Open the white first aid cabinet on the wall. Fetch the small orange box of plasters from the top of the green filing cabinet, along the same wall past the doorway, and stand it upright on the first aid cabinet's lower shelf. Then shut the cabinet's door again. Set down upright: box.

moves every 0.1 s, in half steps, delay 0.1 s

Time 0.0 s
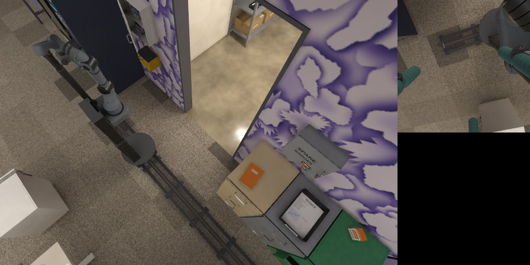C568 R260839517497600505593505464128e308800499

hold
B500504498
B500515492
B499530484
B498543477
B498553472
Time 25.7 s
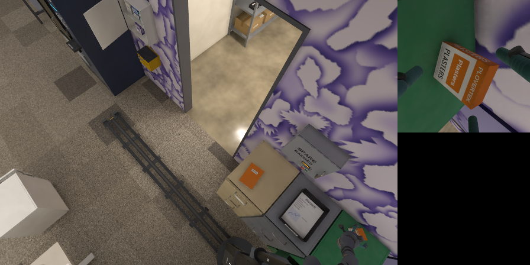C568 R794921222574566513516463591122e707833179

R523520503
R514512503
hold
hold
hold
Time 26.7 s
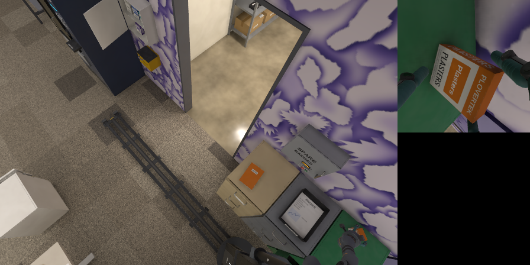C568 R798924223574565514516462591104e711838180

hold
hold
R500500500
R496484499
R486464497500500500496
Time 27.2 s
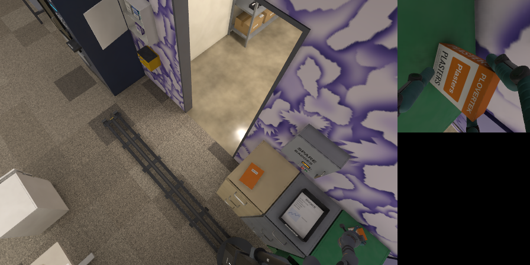C568 R798924223574565514516462591093e711838180

R469442492
R449434484500502500500e459432482
R426444475500504500500
R409462467499506501500
R402470463499506501500
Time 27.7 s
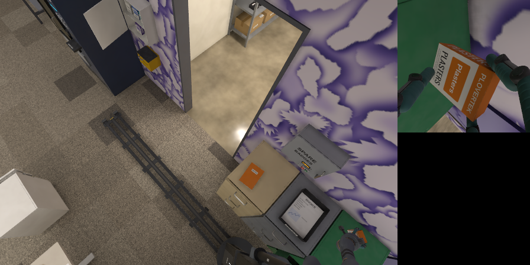C568 R785909219575565513517462591092e702825175

R401470462500506500500
R399470463500506500500
R401472464497506500500
R401472464497508500500
R402472466499508501500
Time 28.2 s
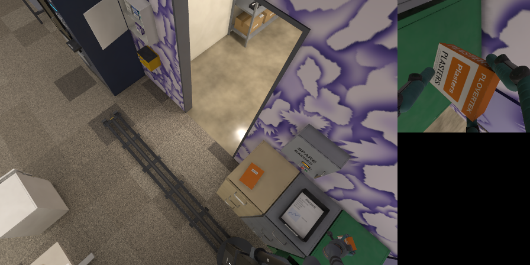C568 R758901209576564510521461590092e684813165

R408472466499506501500
R415476467499506501500
R435482475
R456488485
R479496493
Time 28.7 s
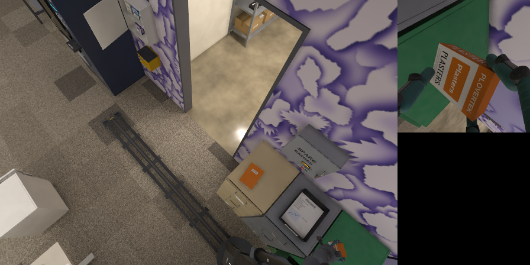C568 R736895201576564507524462589092e671805156

R493500499500502500500
hold
hold
hold
B498502501
B494504502
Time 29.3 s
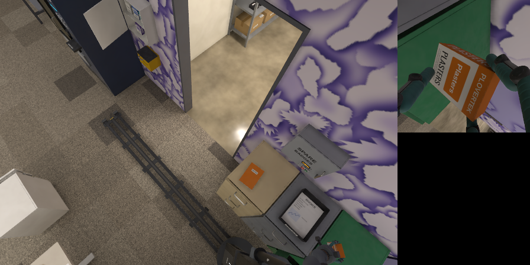C568 R734894201576565506525462589092e670804155

B489505503
R497498503499500499500 B485508503
B481511504
B477513506
B473516508
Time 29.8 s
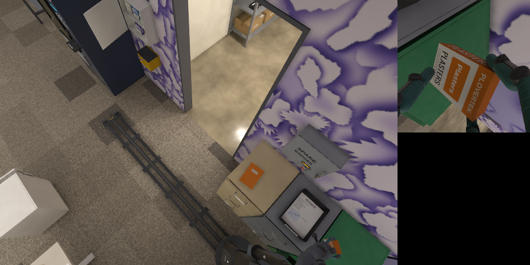C568 R729894207576564507524462589092e664804161

B469518508
B466520509
B463522510
R500500500 B459524511
B456527511
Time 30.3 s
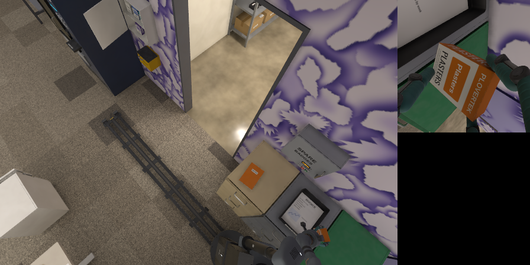C568 R713894225576564509521462590092e650804177

B453530512
B451532513
B448533514
B446535515
B445538515
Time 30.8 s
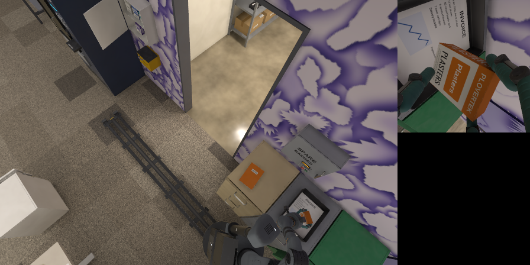C568 R689894253575564513517462591092e628804202

B444540516
B443541516
B442542516
B441544516
B441546517
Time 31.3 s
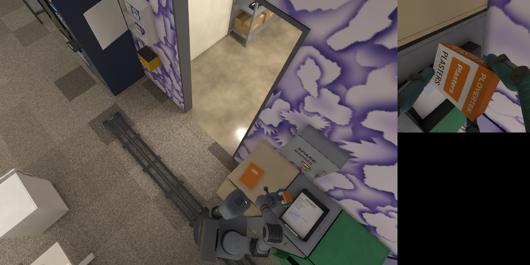C568 R658894286575564517511462592092e601804232

B441547517
B441547517
B442548517
B444549517
B445549516
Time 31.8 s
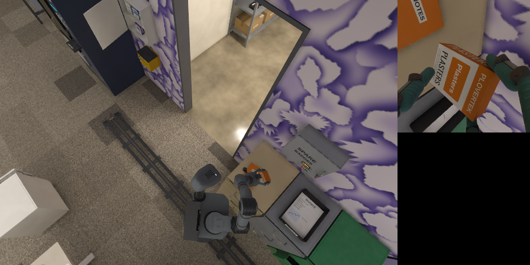C568 R624894323573564522506462592092e571804265

B446548516
B448548516
B450548516
B452546515
B455545514
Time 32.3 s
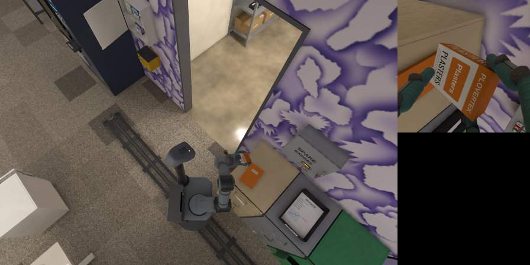C568 R592894357572564526500462593092e542804296

B457544514
B459542514
B462540513
B465538511
B468536511
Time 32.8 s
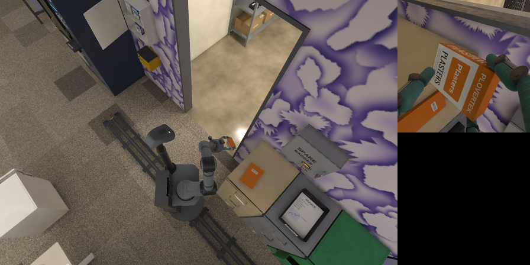C568 R564894386570564530495462592092e518804322

B471533510
B474530509
B477527508
B480524507
B483520506
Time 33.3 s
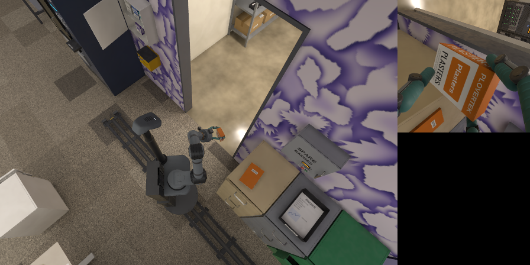C568 R545894406569564533492462592092e500804341

B486517505
B489513504
B492509503
B496506502
hold
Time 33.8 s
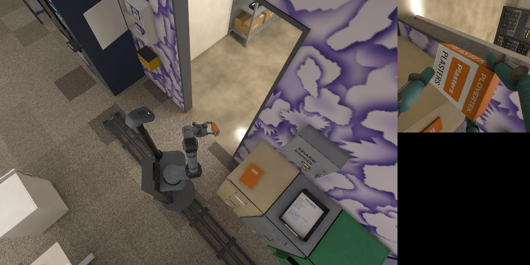C568 R535894416569564534490462592092e492804349

B498502501
B495505501
B492510503
B489514504
B486518505
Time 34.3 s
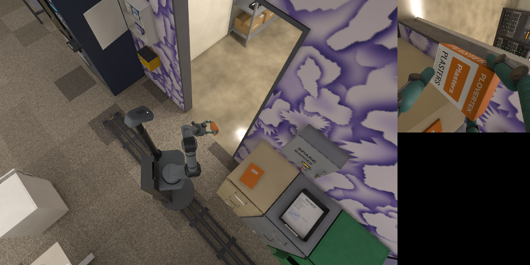C568 R533894418568564535489462592092e490804352

B483522506
B480525508
B477528509
B475532510
B474536511
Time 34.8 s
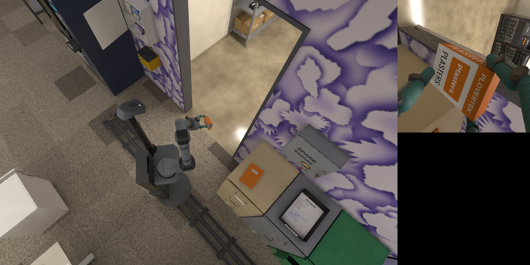C568 R519894432567564536487462592092e478804364

B471539511
B469542512
B467545513
B466548514
B465551515
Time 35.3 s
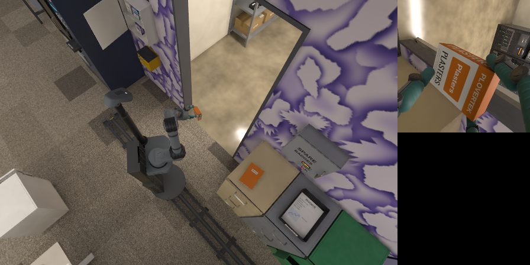C568 R496894455566564539483462591092e458804386

B464553515
B463556516
B462559516
B462561517
B463562517
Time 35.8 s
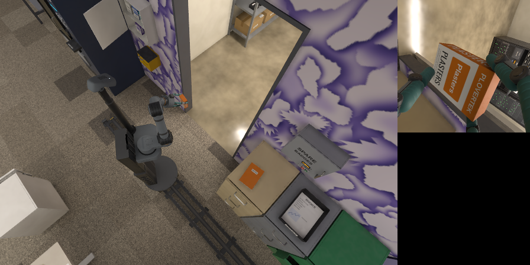C568 R465894485563564543478462590092e431804414

B463563517
B463564517
B463565518
B464566518
B466567518
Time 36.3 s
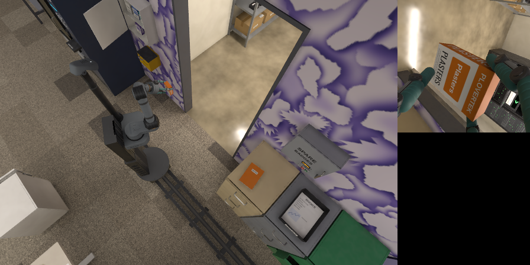C568 R429894519560564547472462588092e400804445

B467566517
B468565517
B470565517
B471564517
B472562516
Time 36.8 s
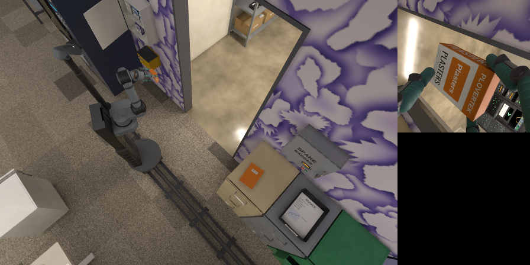C568 R394894552557564551466462586092e369804477

B474560515
B476558515
B478556514
B480553514
B481550513
